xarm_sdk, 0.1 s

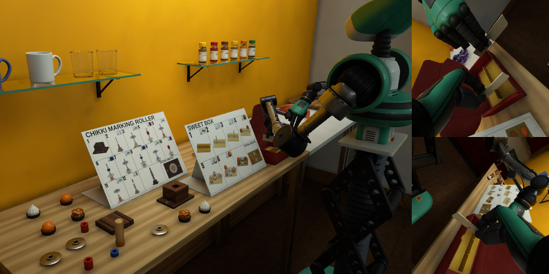R 360 -140 172, 25 2 -97, -2 100 1, 0, tips 15 42 124, 24 54 126, 7 54 125, -10 43 56, -22 42 51. L 450 -48 133, 26 1 -97, -1 100 1, 0, tips 16 -40 124, 24 -52 125, 7 -51 125, -10 -43 56, -22 -42 51. Base. Camera -298 1411 660, 58 -75 -32, -78 -62 3
right.set_servo_cartesian([359.9, -139.8, 171.6, 179.3, 14.6, -178.8])
right.set_gripper_position(0)
right.move_thumb(15.3, 41.8, 124.3)
right.move_index(23.5, 53.9, 125.6)
right.move_middle(6.6, 54.4, 125.0)
right.move_ring(-10.3, 43.0, 56.0)
right.move_little(-22.0, 41.8, 51.0)
left.set_servo_cartesian([449.8, -48.5, 133.2, 179.2, 14.9, -179.7])
left.set_gripper_position(0)
left.move_thumb(15.9, -39.6, 123.9)
left.move_index(23.7, -52.5, 125.3)
left.move_middle(7.3, -51.4, 124.9)
left.move_ring(-10.0, -42.8, 55.8)
left.move_little(-22.0, -41.9, 51.0)
base.move(0.0, 0.0, 0.0)

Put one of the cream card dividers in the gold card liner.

right.set_servo_cartesian([359.7, -139.9, 171.8, 179.2, 14.6, -178.8])
right.move_thumb(17.3, 54.9, 119.5)
right.move_index(21.9, 46.6, 122.8)
right.move_middle(5.6, 48.5, 122.0)
right.move_ring(-10.6, 42.5, 55.7)
right.move_little(-21.6, 41.8, 50.9)
left.set_servo_cartesian([478.5, -88.5, 125.4, 179.5, 15.2, -179.6])
left.move_thumb(17.3, -51.4, 119.8)
left.move_index(22.3, -46.8, 122.6)
left.move_middle(6.1, -44.9, 121.4)
left.move_ring(-10.3, -42.2, 56.0)
left.move_little(-21.5, -41.5, 51.0)
base.move(0.0, -0.3, 0.0)
